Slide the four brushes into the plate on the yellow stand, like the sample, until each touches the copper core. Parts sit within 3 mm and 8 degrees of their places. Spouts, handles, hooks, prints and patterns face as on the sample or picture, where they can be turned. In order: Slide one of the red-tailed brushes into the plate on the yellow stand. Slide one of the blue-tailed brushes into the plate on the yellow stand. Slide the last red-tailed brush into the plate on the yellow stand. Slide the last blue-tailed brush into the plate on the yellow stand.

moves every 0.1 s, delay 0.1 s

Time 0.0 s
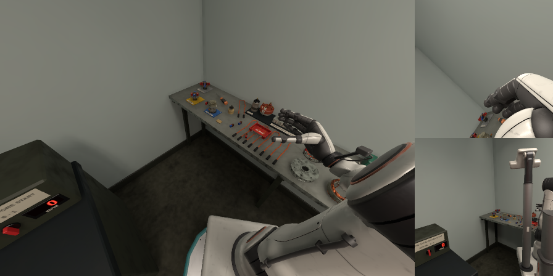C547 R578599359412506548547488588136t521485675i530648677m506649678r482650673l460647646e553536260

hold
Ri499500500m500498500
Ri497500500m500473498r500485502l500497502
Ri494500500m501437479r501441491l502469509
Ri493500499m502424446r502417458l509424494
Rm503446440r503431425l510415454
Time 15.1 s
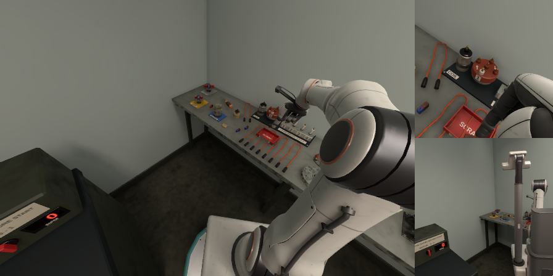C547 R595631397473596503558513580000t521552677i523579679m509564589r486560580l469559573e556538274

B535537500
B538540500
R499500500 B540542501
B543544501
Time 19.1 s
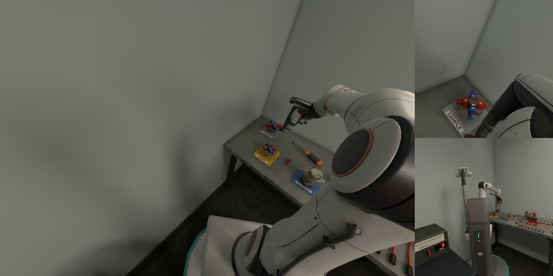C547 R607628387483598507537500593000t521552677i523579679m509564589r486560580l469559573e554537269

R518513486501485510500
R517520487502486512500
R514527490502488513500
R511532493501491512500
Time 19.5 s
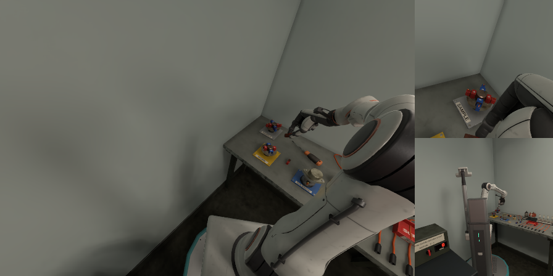C547 R614635381468595504516501599000t521552677i523579679m509564589r486560580l469559573e564540275

R506528496500496509500
R502519497499499505500
R499508498
R499502499500500500500
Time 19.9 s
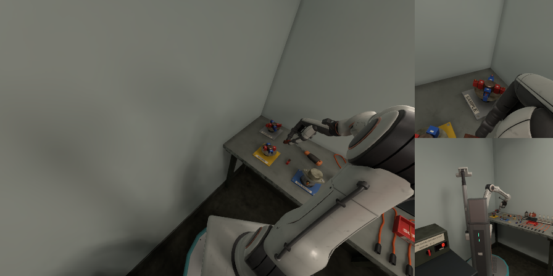C547 R616645380458591501509503600000t521552677i523579679m509564589r486560580l469559573e575545282

hold
hold
R495504496500501500500
R490511493
R485517492501502500500
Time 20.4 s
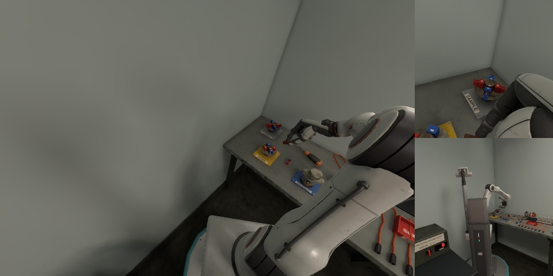C547 R615646379458591501510503599000t521552677i523579679m509564589r486560580l469559573e575545282

R484519493502503500500
R487516495
R492510498
R496504499
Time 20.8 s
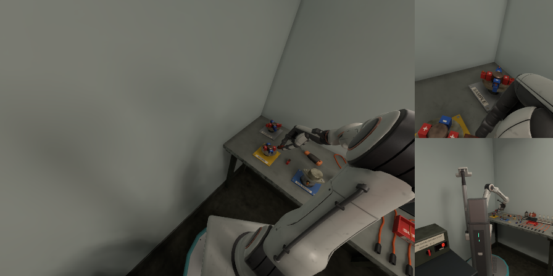C547 R610654377457590504513501599000t521552677i523579679m509564589r486560580l469559573e573544281

hold
hold
hold
hold
R499501500
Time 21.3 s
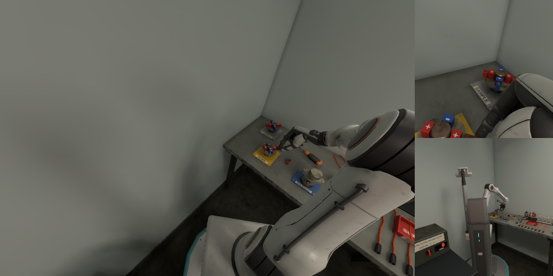C547 R608656377458590504513501599000t521552677i523579679m509564589r486560580l469559573e573544281

R498503500500501500500
R496503499
R494501499
R494500499
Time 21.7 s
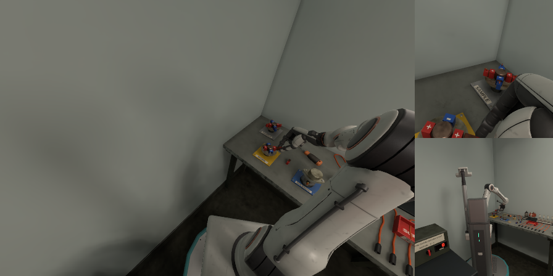C547 R607657377457590505513501599000t521552677i523579679m509564589r486560580l469559573e572544281

R493500499
R492501500
R500499500
R503500499
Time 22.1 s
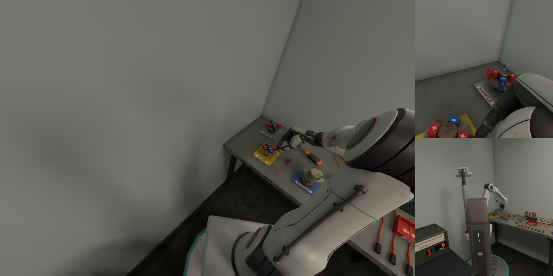C547 R605656377458590504513501599000t521552677i523579678m509564589r486560580l469559573e571543281

hold
R499500500
hold
hold
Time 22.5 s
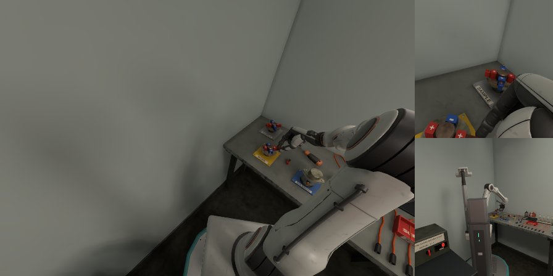C547 R606656377458590504513501599000t521552677i523579678m509564589r486560580l469559573e572544281

R501501499
R503501499
R504499499
R505498499
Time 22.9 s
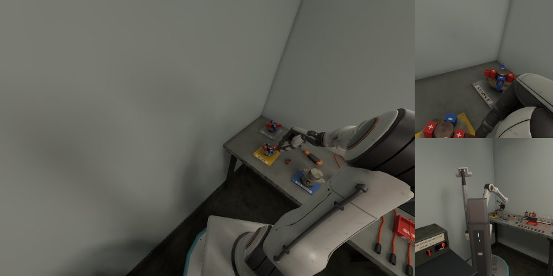C547 R607657377457590504513501599000t521552677i523579679m509564589r486560580l469559573e572544281

R504497499
hold
R500497500t504519494r499501499
hold
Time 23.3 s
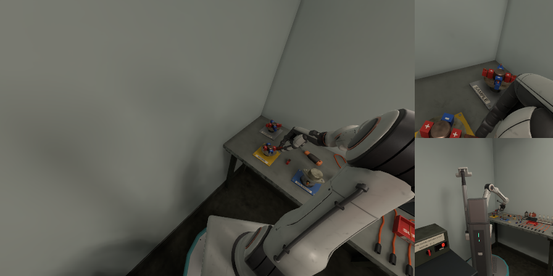C547 R609656377457590504513502599000t521552677i523579679m509564589r486560580l469559573e573544281

hold
hold
R499500499
R497501499500499500500
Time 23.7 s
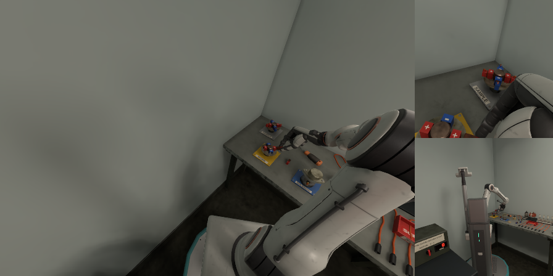C547 R609656377458590504513501599000t522552677i523579679m509564589r485561580l469559573e573544281

R495502499
R495501499
R494499499
R494500500
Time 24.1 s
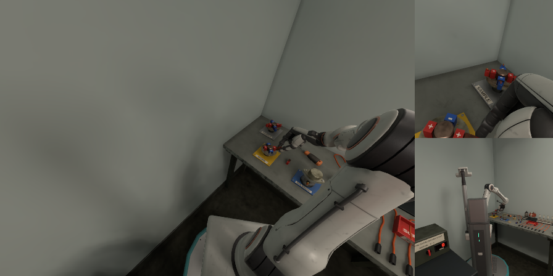C547 R607656377457590504513501599000t522552677i523579678m509564589r485561580l469559573e572544281

R494500500
R493500500
R493500500
R493500500
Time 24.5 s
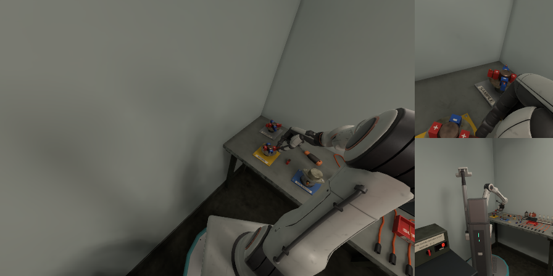C547 R605656377458590504512502599000t521552677i523579678m509564589r485561580l469559573e571543281

R493500500
R494500500
R496500500
hold
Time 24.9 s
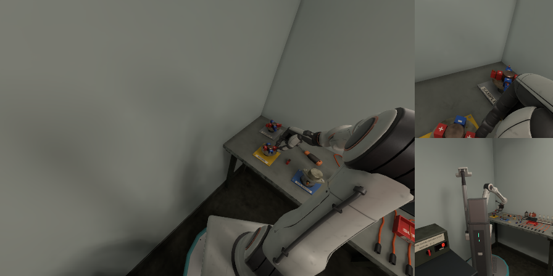C547 R603656377458591504512501599000t521552677i523579678m509564589r485561580l469559573e570543280

R500500500
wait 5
R499500500
R497499500
hold
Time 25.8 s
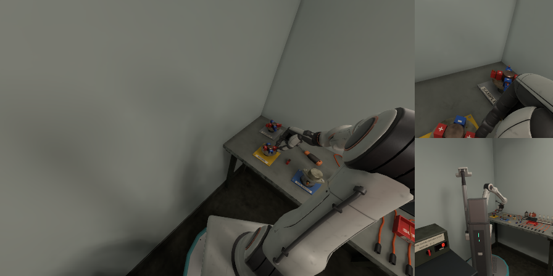C547 R603656377458590504512502599000t521552677i523579678m509564589r485561580l469559573e570543280

hold
R499500500
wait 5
Rt502510497i502490496
R498500500t501500500i500499500l500500501
R497500500t500499500i500501500l500500501
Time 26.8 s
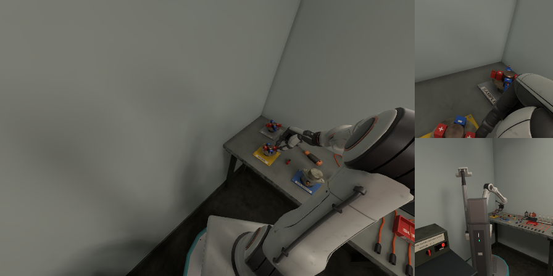C547 R603656377458591504512502599000t521551677i523579678m509564589r485561580l469559573e570543280

R497498500t500499500i499502500l501500500
R499490498500501500500t501499500i500502500l501500500
R502481496499504499500t502498500i500503500
R508473490497510496500t502492499i499509499m500499506r501497504l501498503
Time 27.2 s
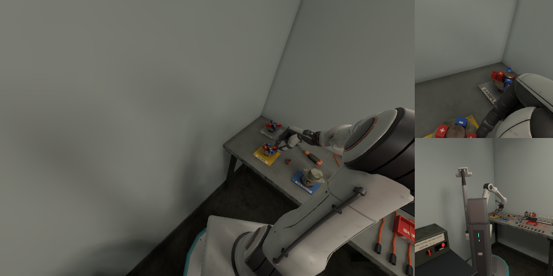C547 R602655377457590504513502599003t520549677i523581679m509564589r485561580l469559573e569542279

R515469484495516494500t500488499i498513499r501495505l500499505
R518472479495520492500t500489500i499513500m500498511r500498508l500499504
R520479477494522491500m500500506r500499505l501498507
R520485477495522491500m499502505r500499505l501498506
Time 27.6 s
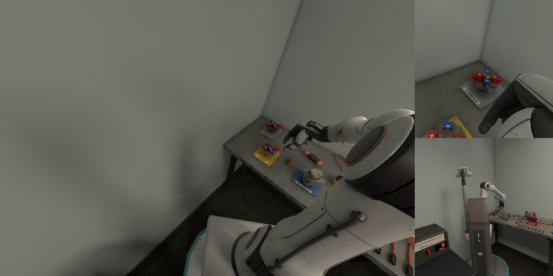C547 R607644372464593507531505595016t521540676i522592678m509563595r486557584l469558577e558537268

R519489478496521492500m500500503r500500503l501498504
R518491478496521492500m500499505r500500503l501500502
R518493478497520493500m500499504r500500503l501500502
R517494479497518494500r500500503
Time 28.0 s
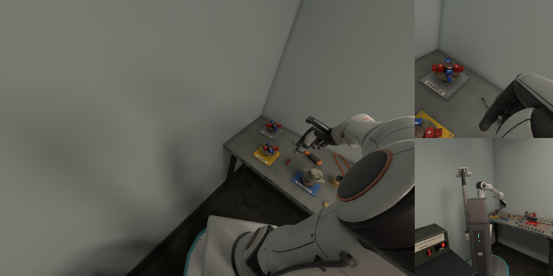C547 R617638362479597511564505577023t521535677i522597678m509562603r486557591l470555583e547535258

R517496480497518494500r500501502
R516497479497518495500
R516497478497518496500
R518498475497520497500
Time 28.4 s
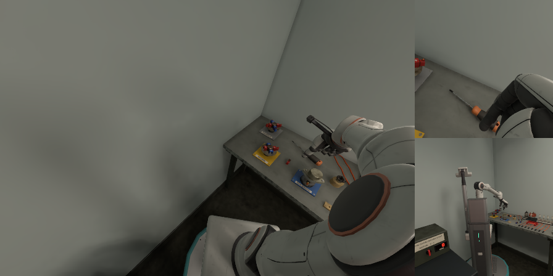C547 R625636353489598514583502556023t521535677i522597678m509562605r486557593l470555585e541535252

R519499473498521497500
R519500470498522497500
R519500467498524497500
R519500465498526497500
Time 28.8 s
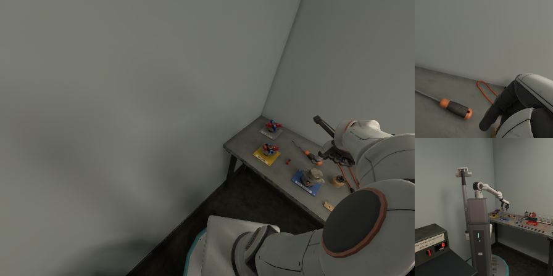C547 R633636341496599515596500527023t521535677i522597678m509562605r486557594l470555585e538536249

R519500463498526497500
R518501460499528497500
R517502458500529497500
R516504457500529498500
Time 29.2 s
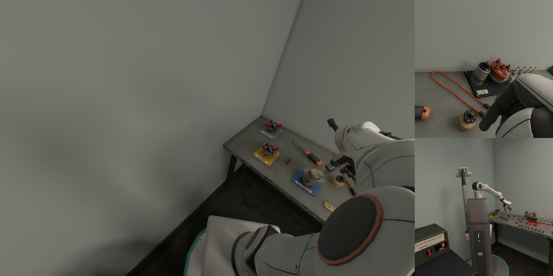C547 R642636325504599515599498488023t521535677i522597678m509562605r486557594l470555585e537536248

R515506457500529499500
R514509457501529499500
R512512457502528499500
R510517457503528499500
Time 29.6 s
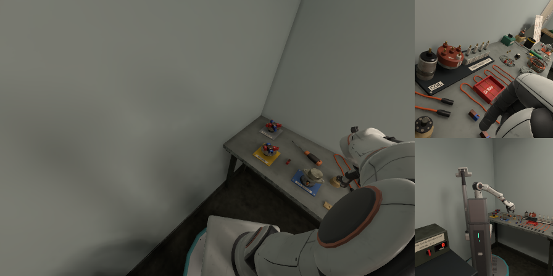C547 R649639307512598515585497447023t521535677i522597678m509562605r486557594l470555585e538536250

R508521460503527498500
R506526465503524498500
R505529474503518499500
R503526484501511499500
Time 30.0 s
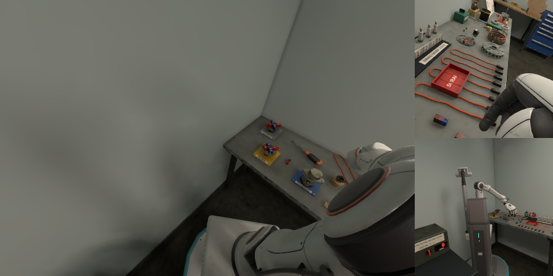C547 R653646292519597515562501421023t521535677i522597678m509562605r486557594l470555585e543535254

R501519493
R499510498499502500500
hold
hold
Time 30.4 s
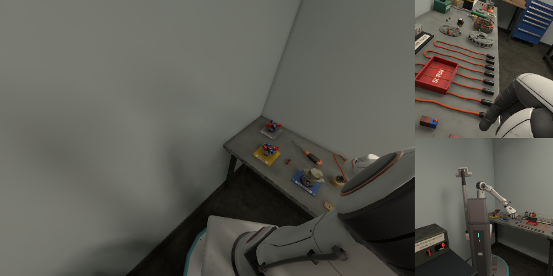C547 R654656286521597515550502413023t521535677i522597678m509562605r486557594l470555585e548535257

hold
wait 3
R500500501
hold
hold
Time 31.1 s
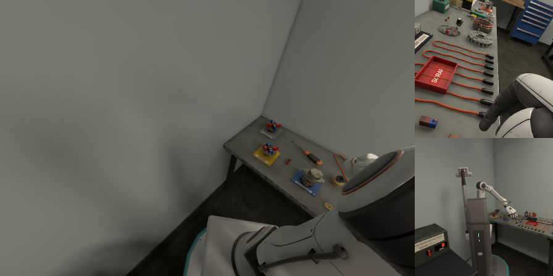C547 R654656286521597514549502413023t521535677i522597678m509562605r486557594l470555585e548535258

hold
R504503500
R509508500
R512515501
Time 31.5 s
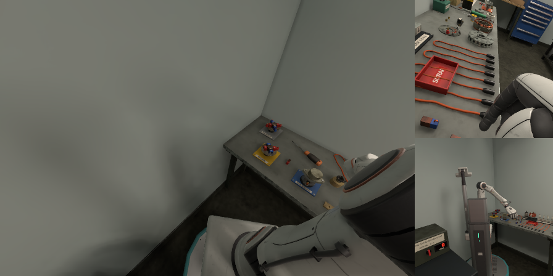C547 R655657286522597514549502413023t521535677i522597678m509562605r486557594l470555585e549536258

R513519501500501500500
R510519502
R506517502500501499500
R502512502
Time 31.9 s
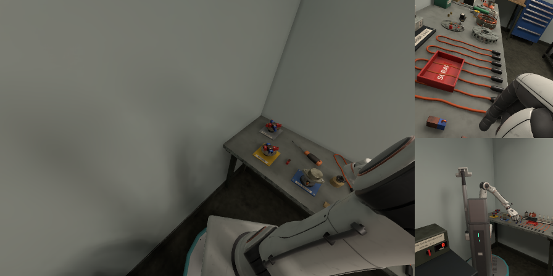C547 R660665287521597514548502413023t521535677i522597678m509562605r486557594l470555585e558537263

R500507501
hold
hold
R500500500
hold
